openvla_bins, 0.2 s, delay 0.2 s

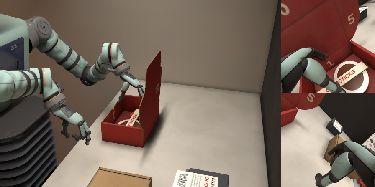R -193 137 961, -1 90 44, 90 20 -39, 40, tips 14 7 100, 13 78 103, 4 40 83. L -32 35 1196, -8 98 20, -96 -13 25, 81, tips 13 10 103, 18 -89 104, 4 -90 105. Base. Camera 1467, 0 -90 -44

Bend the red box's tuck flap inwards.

128 128 128 128 128 128 255 127 128 128 128 129 128 128 128 128 128 128 128 128 128 128 255 128 128 128 128 128 128 128 128 128 128 128 128
